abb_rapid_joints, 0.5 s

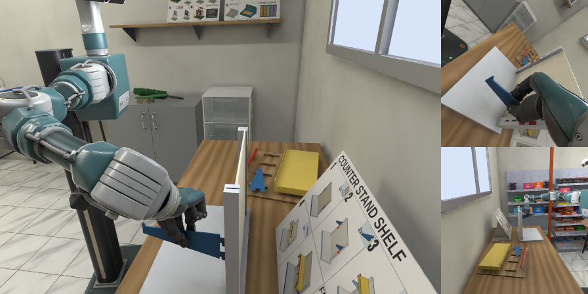R joints 90 89 -96 54 135 -94 -119, 374 -604 184, 20 2 -98, 19 98 6, 0, tips 16 37 124, 24 50 125, 6 51 125, -10 43 56, -22 42 51. Torso joints 707. Base. Camera 432 -1005 541, 3 92 -40, 100 -5 -3
MoveAbsJ [89.6,89.5,-96.5,53.7,134.7,-93.6,-119.1], vmax, fine, tool0;
g_MoveTo 0.0;
Set_thumb [15.7,37.2,123.5];
Set_index [23.7,50.0,124.8];
Set_middle [5.7,50.5,125.0];
Set_ring [-10.5,43.1,55.9];
Set_little [-22.0,41.7,50.5];
Set_torso [707.1];
Set_base [0.0,0.0,0.0];

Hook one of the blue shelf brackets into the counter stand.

MoveAbsJ [88.6,87.4,-96.9,51.0,135.7,-93.3,-120.3], vmax, fine, tool0;
Set_thumb [19.4,52.3,118.2];
Set_index [21.0,40.8,120.8];
Set_middle [5.4,44.4,122.0];
Set_ring [-10.7,43.4,55.9];
Set_little [-21.3,40.8,51.0];
Set_base [0.0,0.1,0.0];
